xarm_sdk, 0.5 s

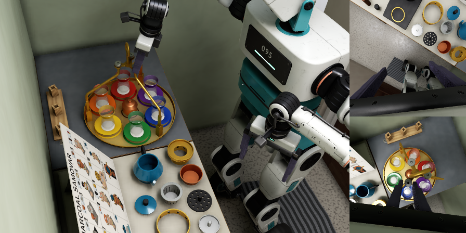R 440 -287 274, 18 -16 -97, -68 -74 0, 28. L 300 240 258, 0 0 -100, 43 -90 0, 128. Base. Camera 957 722 1352, -36 -53 -76, -86 51 5
right.set_servo_cartesian([439.9, -287.3, 273.8, -179.8, -13.6, -42.7])
right.set_gripper_position(188)
left.set_servo_cartesian([299.9, 240.3, 258.3, -179.9, 0.0, 25.7])
left.set_gripper_position(850)
base.move(0.0, 0.0, 0.0)

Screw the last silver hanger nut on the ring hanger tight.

right.set_servo_cartesian([438.0, -293.0, 273.8, -180.3, -13.7, 3.5])
right.set_gripper_position(2)
left.set_servo_cartesian([299.9, 240.4, 258.5, -179.9, 0.0, 25.7])
base.move(0.0, 0.1, 0.0)
